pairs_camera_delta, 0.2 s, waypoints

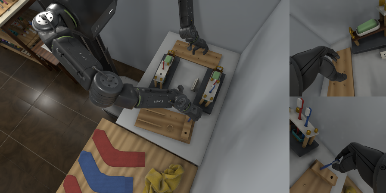R 239 90 813, 8 39 92, 95 24 -18, 3, tips 12 28 104, 13 51 105, 5 37 57, -8 34 51, -18 33 46. L 343 -275 1025, 8 40 91, -100 7 6, 50, tips 12 -8 105, 20 -71 105, 5 -71 106, -8 -34 55, -18 -32 50. Base. Camera 978, -8 -39 -92

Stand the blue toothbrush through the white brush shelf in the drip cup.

R: position x=-2 y=-7 z=-18 grip=-3 thumb thumb_x=+1 thumb_y=+6 thumb_z=-2 index index_x=+1 index_y=-6 index_z=-2 middle middle_x=+0 middle_y=+0 middle_z=+0 ring ring_x=+0 ring_y=+0 ring_z=-1 little little_x=+0 little_y=+0 little_z=-1 | L: position x=+1 y=+0 z=+0 rotation rx=+0.6 ry=+0.3 rz=+0.3 grip=+1 thumb thumb_x=+0 thumb_y=+0 thumb_z=+0 index index_x=+0 index_y=+0 index_z=+0 middle middle_x=+0 middle_y=+0 middle_z=+0 ring ring_x=+0 ring_y=+0 ring_z=+0 little little_x=+0 little_y=+0 little_z=+0 | base forward=-1 left=+1 turn_left=+0.0
